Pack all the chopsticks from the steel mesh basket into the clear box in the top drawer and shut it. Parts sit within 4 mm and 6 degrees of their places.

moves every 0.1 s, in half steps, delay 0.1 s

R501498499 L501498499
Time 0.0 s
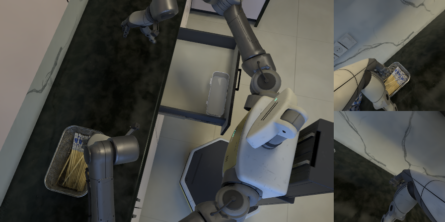C570 R480723413500600500407500537104t509490633i525612635m507613635r489613631e570707448 L452733302500600500593500463104t509510633i525388635m506387635r489387631e472710210

B500503499
B501511496
B503522492
B504533488
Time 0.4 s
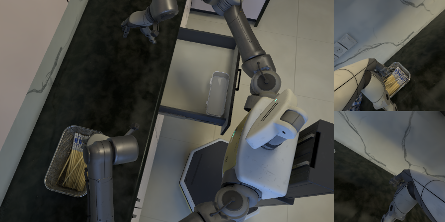C570 R480723412500600499408500538104t509490633i525612635m507613635r489613631e569707444 L451732301500600500593500462104t509510633i525388635m506387635r489387631e469710208

B505543484
B507552481
B508559478
B508564476
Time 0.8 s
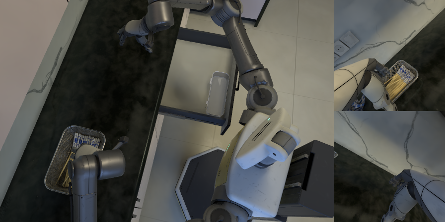C570 R476723401500600500409500542104t509490633i525612635m507613635r489613631e568707433 L442733291500600500591500458104t509510633i525388635m506387635r489387631e459710200

B509567475
B510570474
B510570474
B509568475
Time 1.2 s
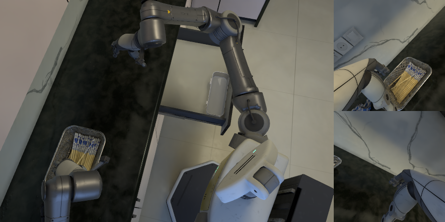C570 R469723383500600500413500549104t509490633i525612635m507613635r489613631e563707405 L426733277500600500587500451104t509510633i525388635m506387635r489387631e433710184

B508564477
B507559478
B506551481
B505542484
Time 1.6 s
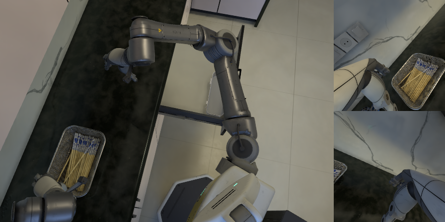C570 R462723371500600500416500554104t509490633i525612635m507613635r489613631e558707390 L414733267500600500584500446104t509510633i525388635m506387635r489387631e418710175

B504532488
B503522492
B501511496
hold
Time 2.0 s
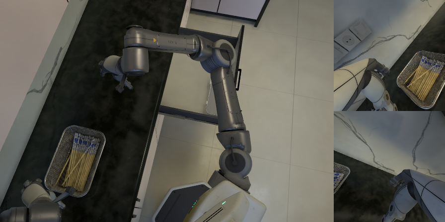C570 R459723364500600500418500557104t509490633i525612635m507613635r489613631e555707379 L407733262500600500582500443104t509510633i525388635m506387635r489387631e407710169

hold
hold
hold
hold
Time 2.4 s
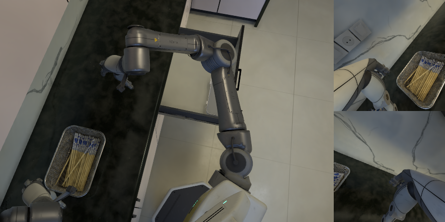C570 R460723365500600500418500557104t509490633i525612635m507613635r489613631e555707378 L408733263500600500582500443104t509510633i525388635m506387635r489387631e407710169

hold
R500498493497500501500
R497500483492502504500
R490504472484502506500e493504500
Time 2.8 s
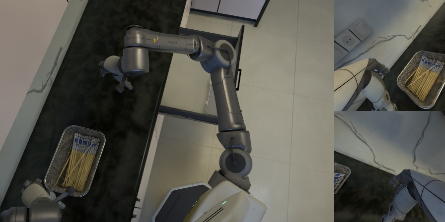C570 R459723363499600497418501557104t509490633i525612635m507613635r489613631e554707378 L407733263500600500582500443104t509510633i525388635m506387635r489387631e407710169

R485504458476504510500e496502499
R482502444468504512500e497504501
R479502431458506512500e494508501
R476498421448510513500e490508500
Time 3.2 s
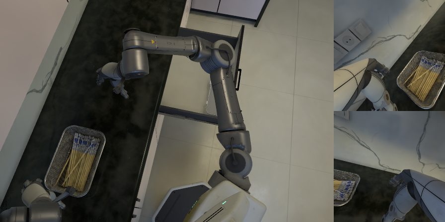C570 R455724354493598480419506559104t509490633i525612635m507613635r489613631e554707378 L407733263500600500582500443104t509510633i525388635m506387635r489387631e406710169

R476494411439514512500e488508499
R476484404429518508500e490510500
R475474398419522505500e486514500
R475460398409528499500e487514501
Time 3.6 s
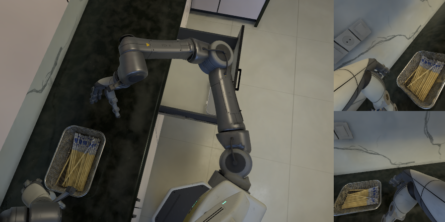C570 R449720331481574436426532559104t509490633i525612635m507613635r489613631e552709378 L407733263500600500582500443104t509510633i525388635m506387635r489387631e406710169

R476450404399532492500e486514500
R472438416390536484500e486516500
R468430433383540474500e486518500
R462426453376542462500e487518501
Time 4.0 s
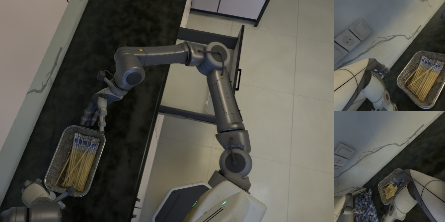C570 R442706313465516408446577534104t509490633i525612635m507613635r489613631e550711378 L407733263500600500582500443104t509510633i525388635m506387635r489387631e406710169

R455426474371544451500e481518499
R446436495366544441500e481518499
R439454512365542432500e479518498
R432476522364540422500e475520498
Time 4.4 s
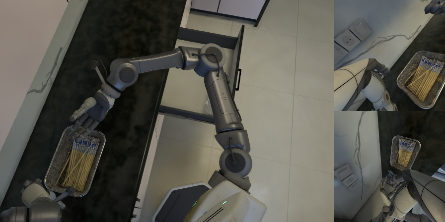C570 R429691312433461437483591462104t509490633i525612635m507613635r489613631e547713378 L407733263500600500582500443104t509510633i525388635m506387635r489387631e406710169

R425500524364538415500e467518495
R423524518365534411500e461518493
R423544510364532408500
R426556503363534407500
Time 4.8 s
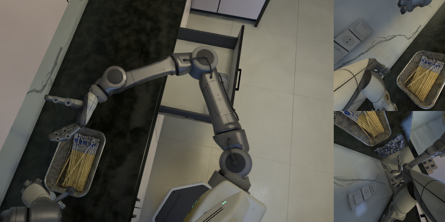C570 R412696318402482491504523403104t509490633i525612635m507613635r489613631e539716376 L407733263500600500582500443104t509510633i525388635m506387635r489387631e406710169

R428562499364540408500
R437556503375546417500
R453544512393550430500e451526484
R473534523414552442500e460526485
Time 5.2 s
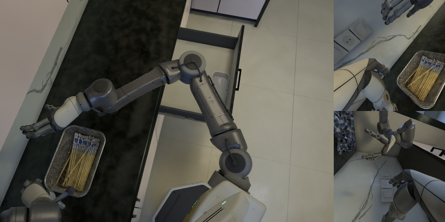C570 R399710320411544510465446423104t509490633i525612635m506613635r489613631e529719373 L407733263500600500582500443104t509510633i525388635m506387635r489387631e406710169

R491528528431550448500e467526488
R505530528445546453500e470524487 Le499508504
R518528524454542454500e475518490
R529536517462536453500e476520489
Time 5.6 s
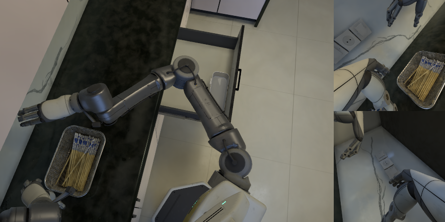C570 R399717325432573510430440462104t509490633i525612635m506613635r489613631e524722371 L407733263500600500582500443104t509510633i525388635m506387635r489387631e407710169

R539536510467532453500e478516490
R547540503471528454500e478516490
R550536498475526454500e481508489
R552538494480522455500e479510488
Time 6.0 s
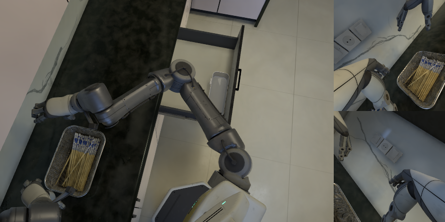C570 R409727327465594501406465494104t509490633i525612635m506613635r489613631e520726369 L407733263500600500582500443104t509510633i525388635m506387635r489387631e407710169

R552532492484518460500e482506490
R549528492486516464500e484502492
R546524493491514467500e484502492
R542518495493512471500e487504491
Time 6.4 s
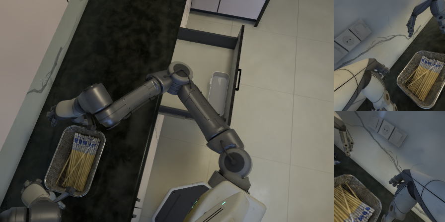C570 R419734325490599493401491508104t509490633i525612635m506613635r489613631e517727368 L407733263500600500582500443104t509510633i525388635m506387635r489387631e407710169

R535514495496508478500e492506494
R528508495497506483500e493502496
R521508495499504487500e493506496
R511498498
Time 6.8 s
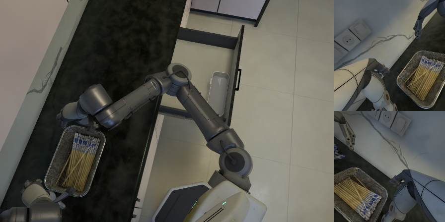C570 R425737324502600491401503513104t509490633i525612635m506613635r489613631e517728367 L407733263500600500582500443104t509510633i525388635m506387635r489387631e406710169

R506498499499500497500
R504498501
hold
hold
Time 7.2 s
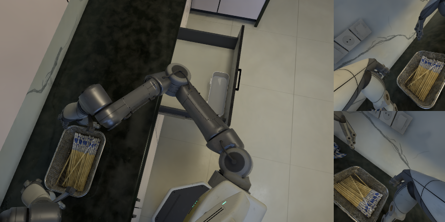C570 R426737324504599490401505513104t509490633i525612635m506613635r489613631e516728367 L407733263500600500582500443104t509510633i525388635m506387635r489387631e406710169

hold
hold
R504496501
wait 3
Re493510496
Re482528488
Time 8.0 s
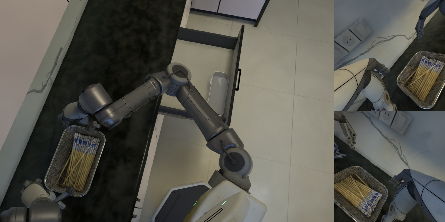C570 R426737324504599491401505513104t509490633i525612635m506613635r489613631e516728367 L407733263500600500582500443104t509510633i525388635m506387635r489387631e406710169

Re471548478
Re467554473
R503498499e476536479
Re489520488
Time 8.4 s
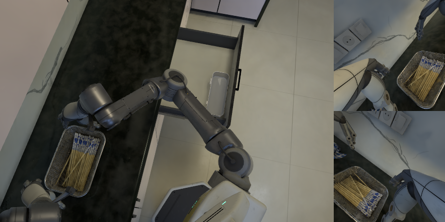C570 R426736324504599490401505513104t509490633i525612635m506613635r489613631e512735364 L407733263500600500582500443104t509510633i525388635m506387635r489387631e406710169

hold
hold
hold
R485508490499498494500t500501500i500499500m500499500r500499500 L516486491
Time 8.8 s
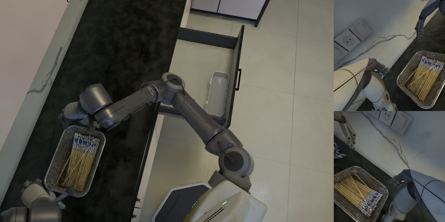C570 R427737324504599490401505513104t509490633i525612635m506613635r489613631e511738362 L407733263500600500582500443104t509510633i525388635m506387635r489387631e406709168

R466518482497494491500t501504501i500496501m500495500r500495500 L530472481
R448528470496490485500t501507500i500493500m500492500r500492500 L545458470
R439532466495490482500t501509500i500491500m500490500r500490500 L552454465
R432536461493490481500t502510500i500490500m500490500r500490500 L554450464e516460484
